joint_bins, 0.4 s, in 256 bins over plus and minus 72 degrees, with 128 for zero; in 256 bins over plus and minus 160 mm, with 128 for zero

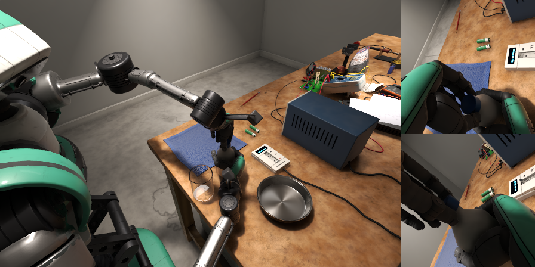R joints 12 45 -23 105 127 -23 3, 511 -102 75, 7 100 -6, 100 -7 0, 12, tips 16 23 122, 21 56 124, 6 45 119, -12 52 120, -28 67 109. L joints 104 -13 -94 66 64 -104 114, 506 -139 136, 1 0 -100, -78 -62 0, 22, tips 15 -26 124, 21 -64 126, 4 -62 126, -12 -56 122, -27 -58 109. Torso joints 242. Camera 197 -521 594, 39 66 -64, 82 -56 -9

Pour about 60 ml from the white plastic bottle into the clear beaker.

128 128 128 128 128 128 128 0 128 128 128 128 128 128 129 130 129 128 128 128 129 128 127 128 125 128 124 128 126 130 21 128 128 128 128 128 128 128 128 128 128 128 128 128 128 128 128
